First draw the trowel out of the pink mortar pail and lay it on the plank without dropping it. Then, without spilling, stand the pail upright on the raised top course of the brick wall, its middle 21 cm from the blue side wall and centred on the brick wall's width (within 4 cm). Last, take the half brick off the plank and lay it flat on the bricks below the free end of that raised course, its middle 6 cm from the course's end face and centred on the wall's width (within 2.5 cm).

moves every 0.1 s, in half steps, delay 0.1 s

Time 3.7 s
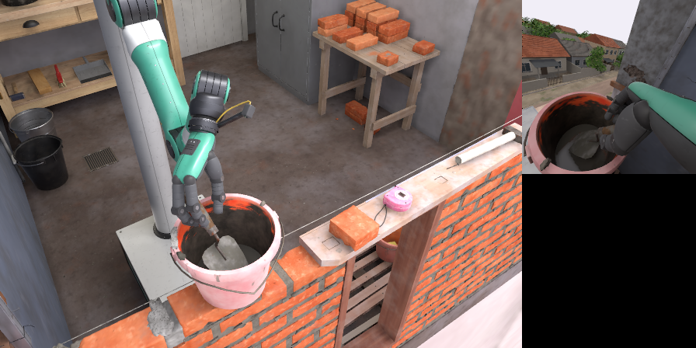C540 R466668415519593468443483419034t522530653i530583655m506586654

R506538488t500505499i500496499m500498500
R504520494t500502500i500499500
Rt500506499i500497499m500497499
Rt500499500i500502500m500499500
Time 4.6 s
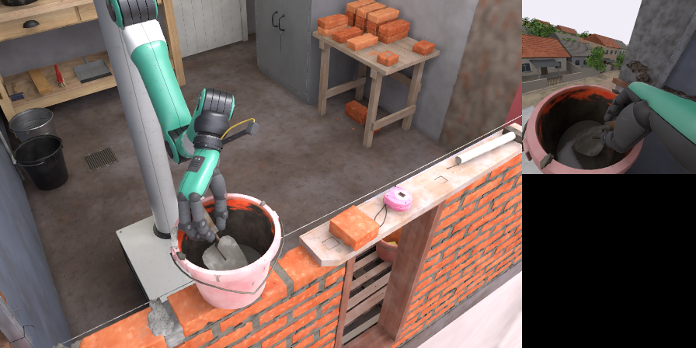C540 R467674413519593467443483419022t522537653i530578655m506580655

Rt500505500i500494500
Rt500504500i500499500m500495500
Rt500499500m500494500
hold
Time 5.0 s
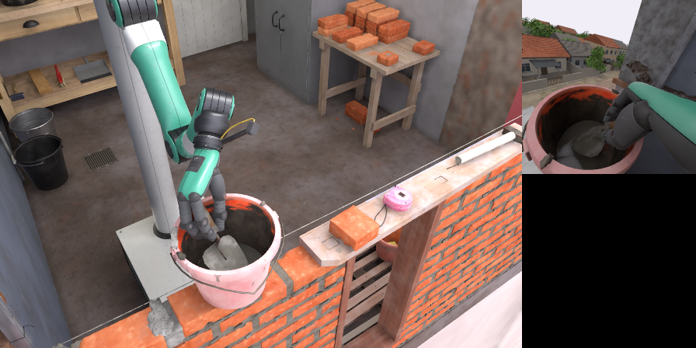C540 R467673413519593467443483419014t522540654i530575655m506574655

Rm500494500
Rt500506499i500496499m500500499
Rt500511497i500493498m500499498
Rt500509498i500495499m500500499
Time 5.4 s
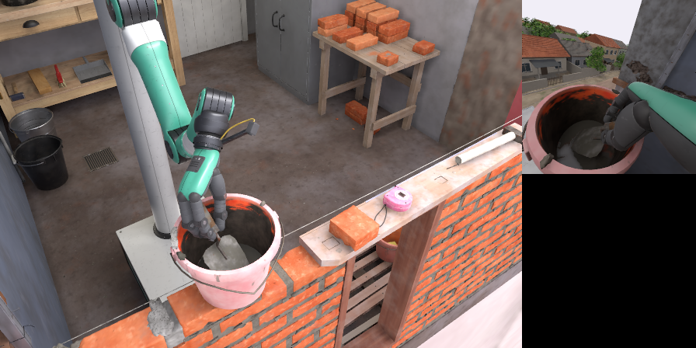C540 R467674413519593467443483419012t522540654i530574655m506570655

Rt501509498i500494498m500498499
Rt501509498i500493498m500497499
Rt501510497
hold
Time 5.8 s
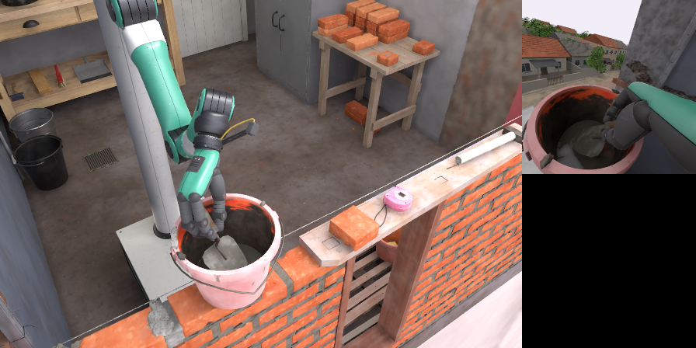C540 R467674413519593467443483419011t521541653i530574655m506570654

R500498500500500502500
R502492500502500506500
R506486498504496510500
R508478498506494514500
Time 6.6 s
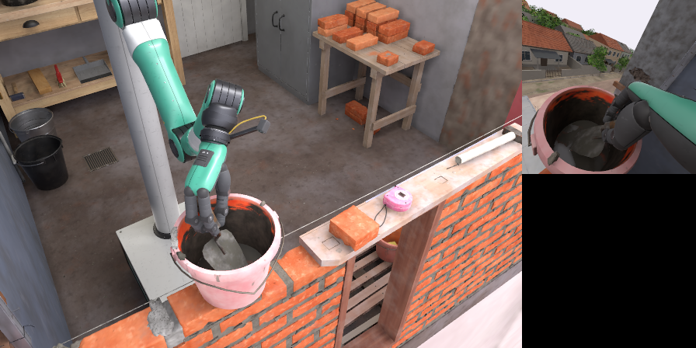C540 R469669413506596474451480415010t521541653i530574655m506570654

R512472498510490520500
R510474498508492520500
R510474496508492520500i500490497
R512474496508490520500
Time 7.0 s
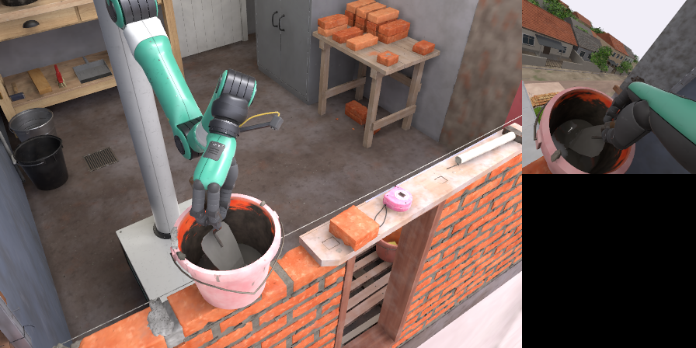C540 R471663412492598481460479411010t521542653i530574654m505570654

R514474496508488520500
R516476496508486520500
R518476492508484520500
R522478490508482520500
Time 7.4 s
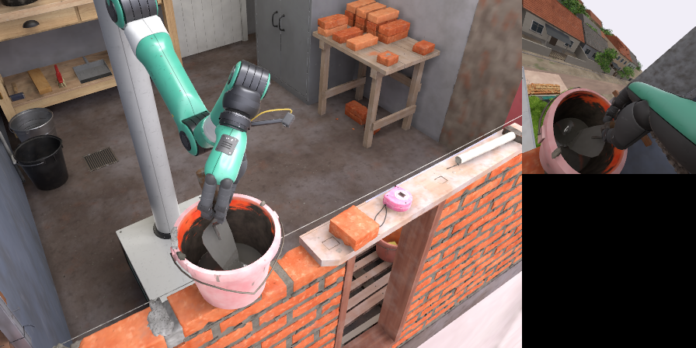C540 R473658412478597486472480406010t521542653i530574655m505570654

R524478490508480518500
R524478490508480518500
R524478490508480518500
R524478492508480518500
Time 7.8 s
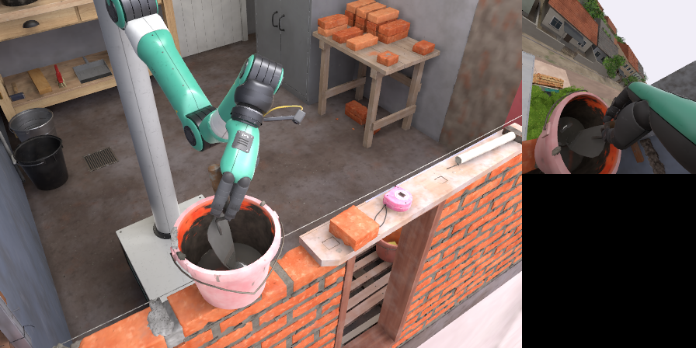C540 R478653409465593488488483402009t521542653i530574655m505570654

R522480492508482518500
R516486494506486514500
R512488496504490508500
R506494498502494504500
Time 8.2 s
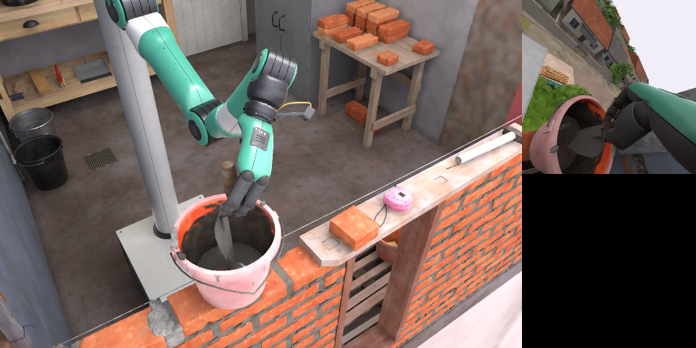C540 R482649407454588489504489401009t521542653i530574655m505570654

hold
R500498500
hold
hold
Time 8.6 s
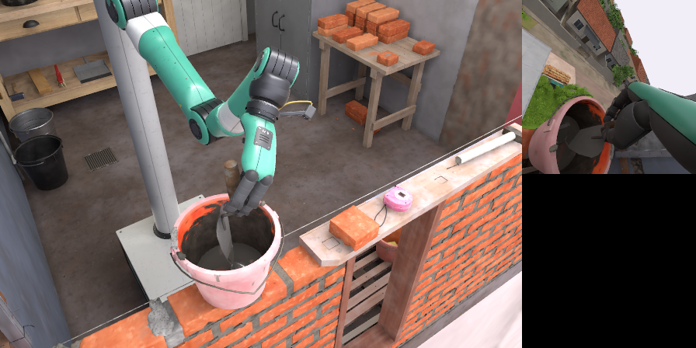C540 R482649407454588488506490401009t521542653i530574655m505570654

hold
hold
hold
hold
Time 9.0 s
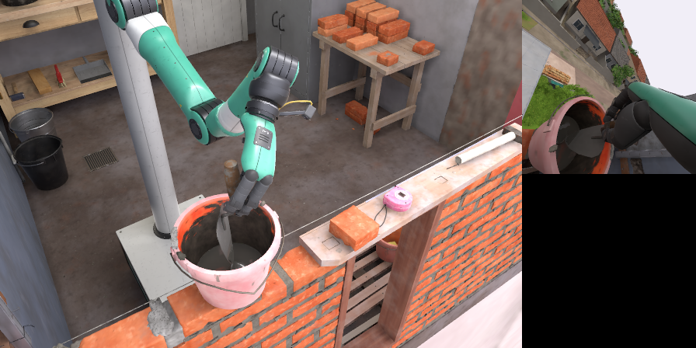C540 R482649407454588488506490401009t521542653i530574655m505570654

hold
hold
hold
Rt503513496i499489496m501497499
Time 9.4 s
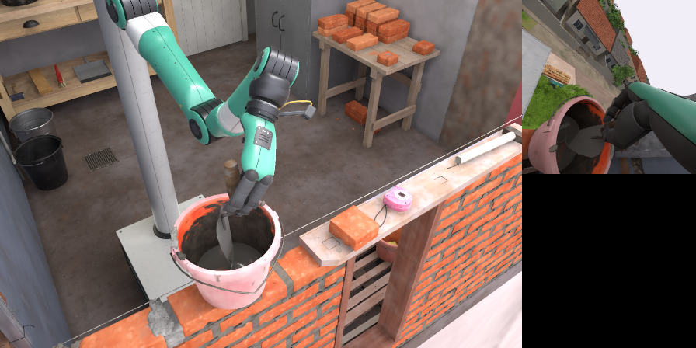C540 R482649407454588488506490401009t521542653i530574655m505570654

hold
R490500500
R476502500
R464512502
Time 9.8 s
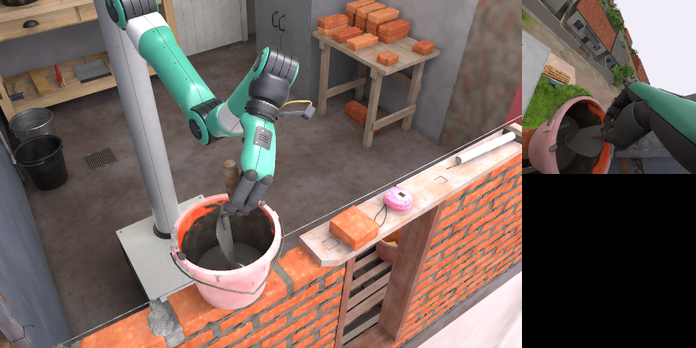C540 R481649407454588488506490401010t522542653i530574654m506570654

R462524502
R476538500
R494548498
R504544498
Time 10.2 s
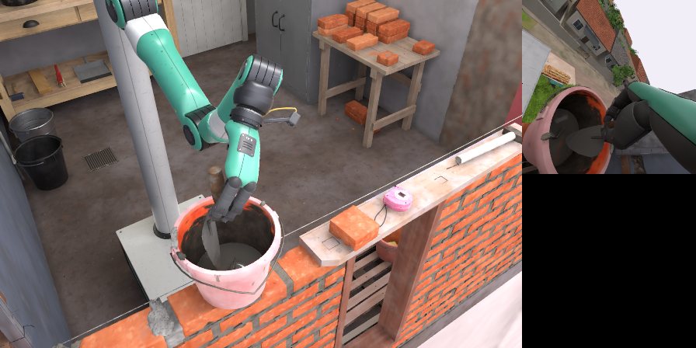C540 R475655407454588488506490401010t522542653i530574654m506570654

R504532498
R502510500
R500486502
R498470502
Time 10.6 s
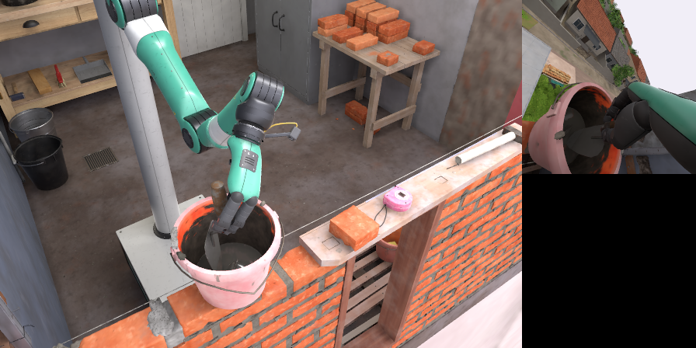C540 R475661407454588488506490401010t522542653i530574654m506570654

R496468502
R496468502
R498466502
R496462502
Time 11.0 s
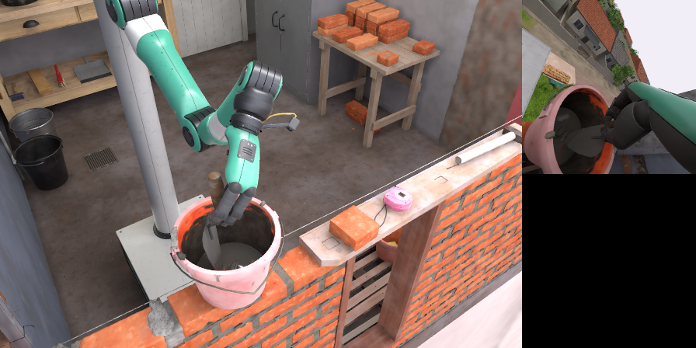C540 R475654407454588488506490401010t522542653i530574654m506570654

R494458502
R496456502
R496460502
R498474500
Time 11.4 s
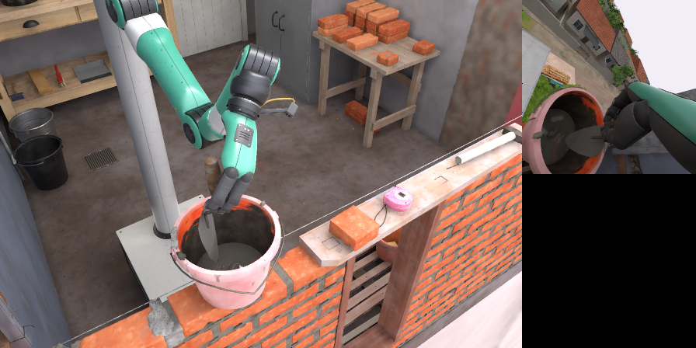C540 R474645408454588488506490401010t522542653i530574654m506570654

R498490500
hold
hold
R500498500
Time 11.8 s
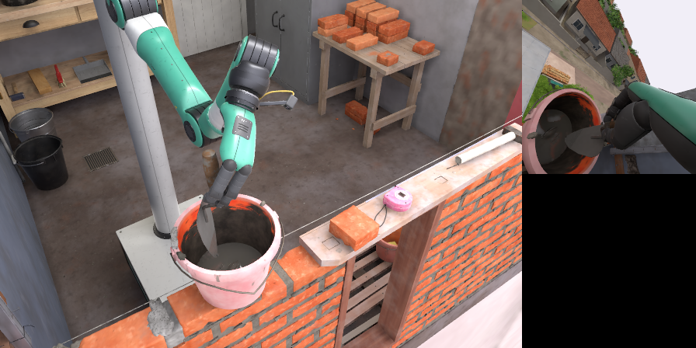C540 R473643408454588488506490401010t522542653i530574654m506570654

hold
hold
hold
hold
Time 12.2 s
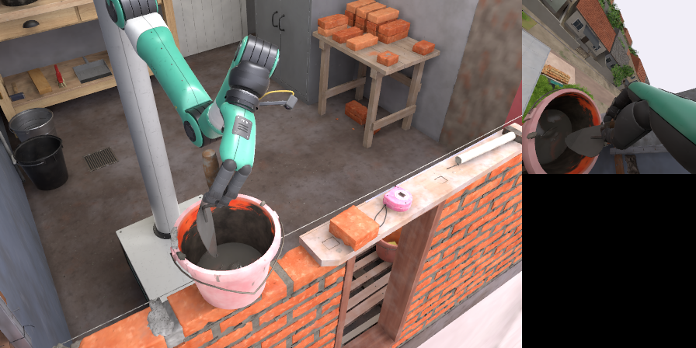C540 R473643408454588488506490401010t522542653i530574654m506570654

hold
R508486506498500496500
R516470514492500488500
R526450522486500480500
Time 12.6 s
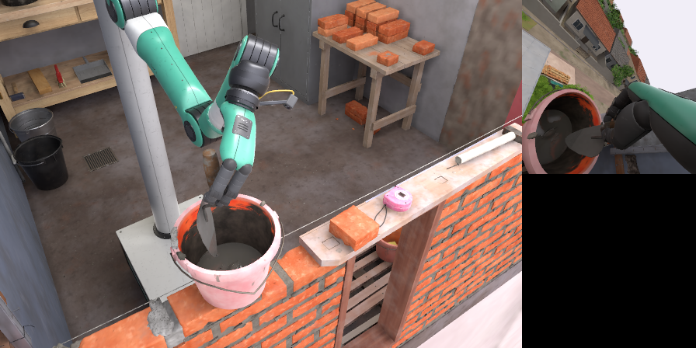C540 R474641409456589487506488401010t522542653i530574654m506570654

R534436528484498476500
R540428534482498472500
R540428536480498470500
R546436538482498468500
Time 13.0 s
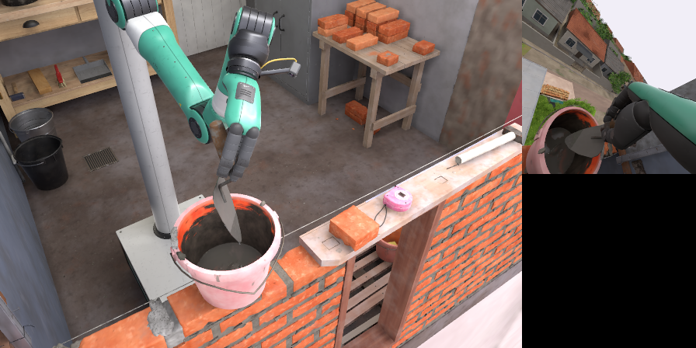C540 R482629414472593476503476403010t522542653i530574654m506570654

R552446542484498466500
R564466547490496466500
R575488553496496466500
R579512553500496468500
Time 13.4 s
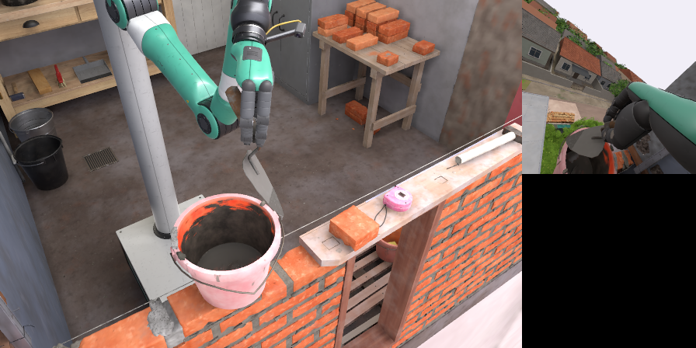C540 R495618422496593464498464407010t522542653i530574654m506570654

R579528553504494470500
R576538551508494472500
R576542551510494474500
R576544551510494474500
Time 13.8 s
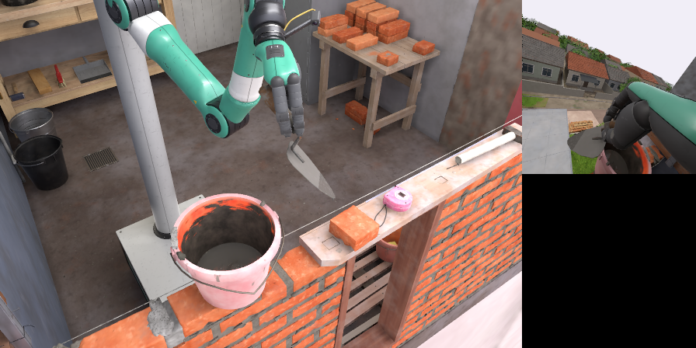C540 R513623434520592467493468406010t522542653i530574654m506570654

R576546551508494474500
R576546551508494476500
R576546551506494478500
R576548551506496480500
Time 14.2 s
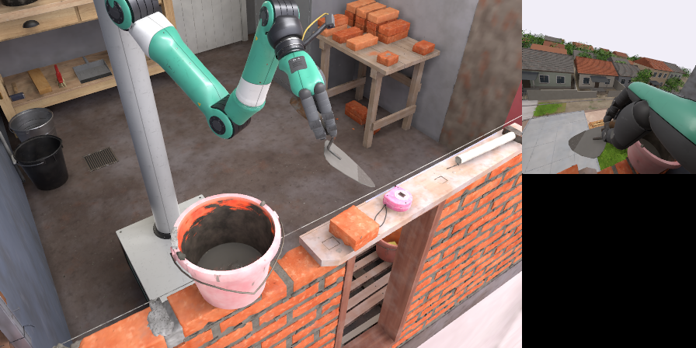C540 R534635448540588475492476403009t521542653i530574654m506569654

R574548551506496480500
R576550549506496482500
R576550549504496484500
R574552551502496486500
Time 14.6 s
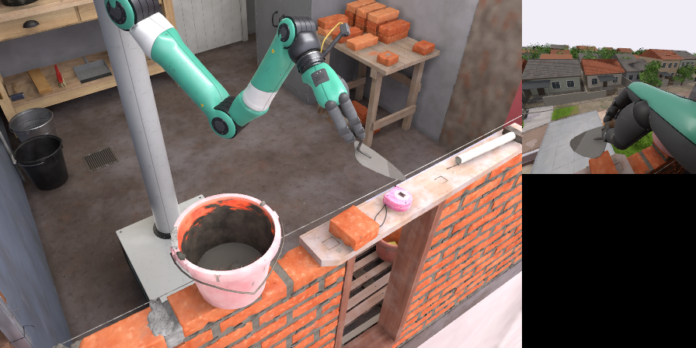C540 R549644458551583479492481402009t521542653i530574654m506569654

R574552551502498486500
R576554549502498488500
R576554549502498490500t504514496m500499499
R574554551502498492500
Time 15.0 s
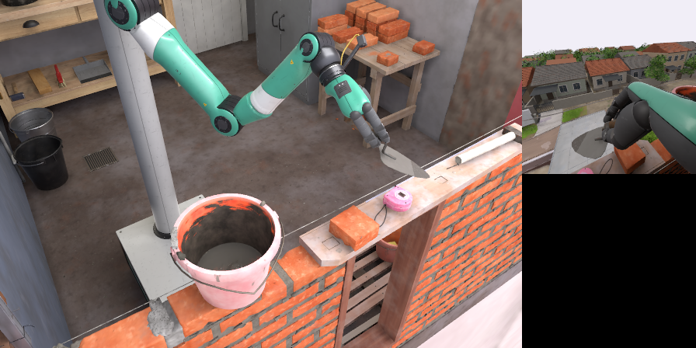C540 R569658470560578482492483402009t521542653i530574654m506569654

R574554551500500492500
R574554549500500492500
R574554547500498492500
R574552547500498492500
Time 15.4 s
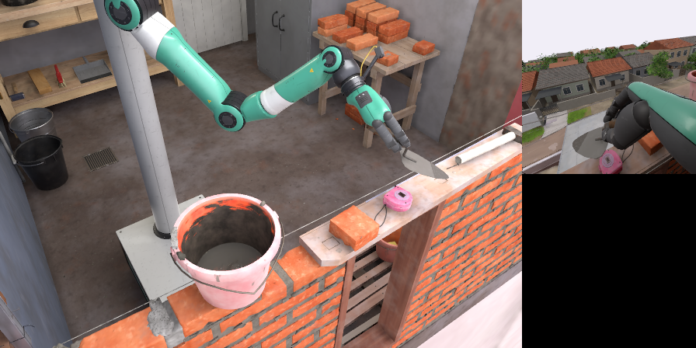C540 R584669480564575482491484402009t521542653i530574655m506570654

R574552551500498492500
R574554549500500492500
R570554545502500490500
R556550539500498488500
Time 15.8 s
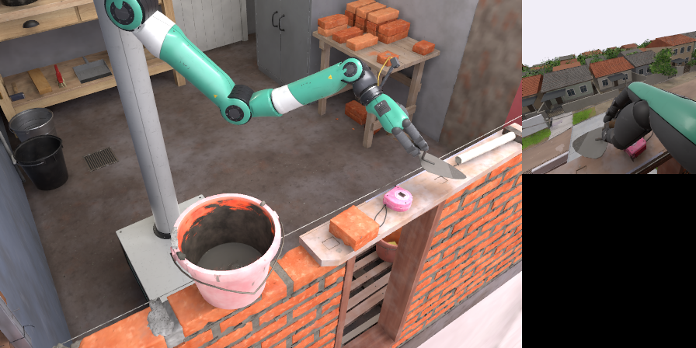C540 R603683493568571483491485401009t522542653i530574655m506570654

R536548530500498486500
R514548516500500482500
R498548506498500478500
R488548502496500478500
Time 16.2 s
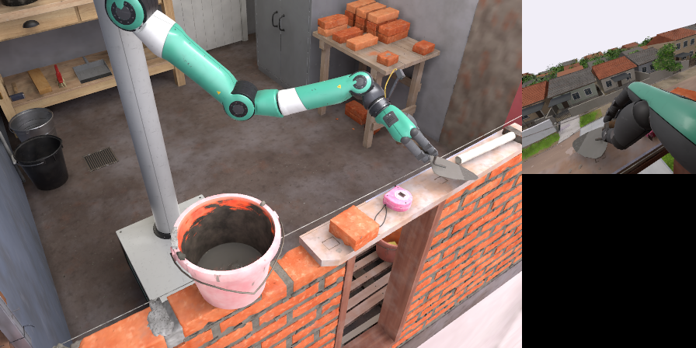C540 R610692498575564484490486401009t521542653i530574655m506570654

R484548500498500476500
R482550500498500476500
R484548500498500478500
R486540502498500480500
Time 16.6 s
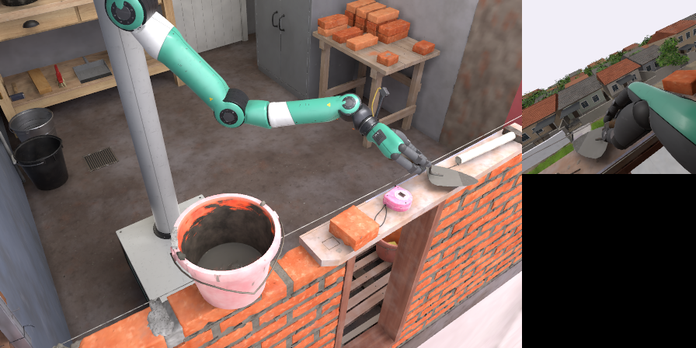C540 R607704499586548483488486402009t521542653i530574655m506570654

R488532502498500484500
R494516502500500490500
hold
hold
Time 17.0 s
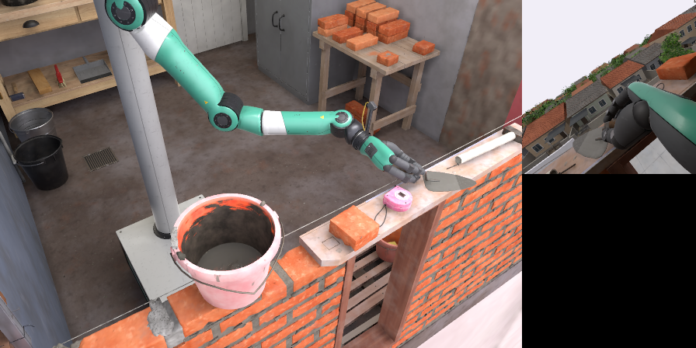C540 R606710499590540483487487402009t521542653i530574655m506570654

hold
hold
R500498498
hold
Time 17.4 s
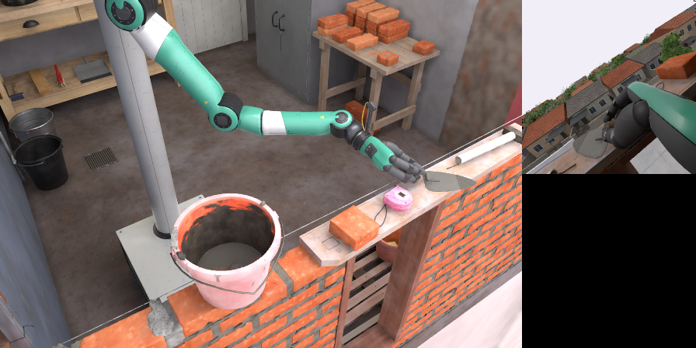C540 R606710499590540483487487402009t521542653i530574655m506570654

R500498498
hold
hold
hold
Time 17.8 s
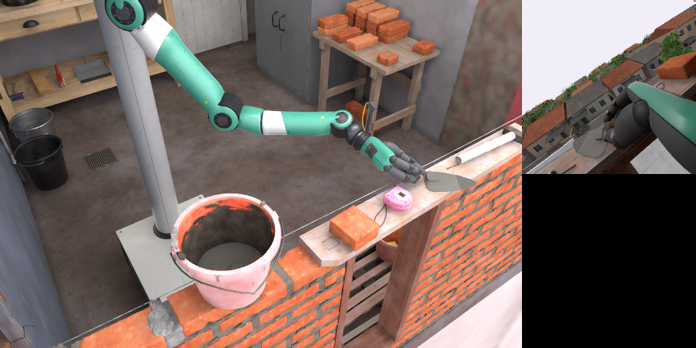C540 R606710499590540483487487402009t521542653i530574655m506570654

Rt502507498i500494498m500499500
Rt500499500i500499500m500499500
Ri500501500m500501500
Rt500499500i500502500m500502500
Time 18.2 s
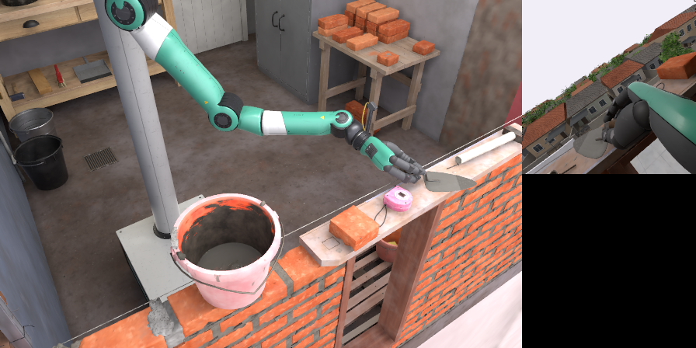C540 R606710499590540482487487402010t521541653i530574655m506570654

Rt500499500i500502500m500503500
Rt500498500i500503500m500503500
Rt500492500i500508500m500509500
Rt500489500i500511500m500517500
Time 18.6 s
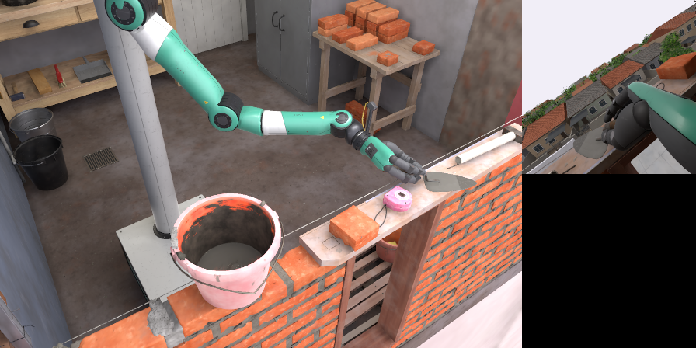C540 R606709499590540482487487402015t521539653i530577655m506573654

Rt500491500i500508500m500513500
hold
Ri500501500
hold
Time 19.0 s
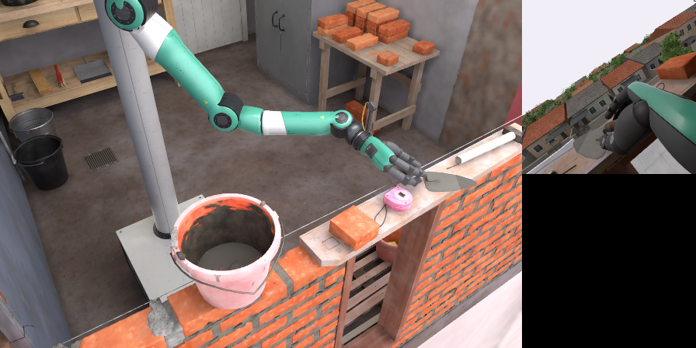C540 R606709499590540482487487402037t521529653i530587655m506587654

hold
hold
hold
hold
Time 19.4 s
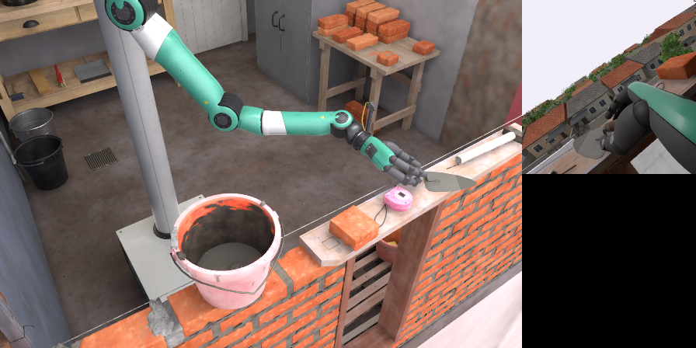C540 R606709499590540482487487402038t521528653i530587655m506587654

hold
hold
R500500500
hold
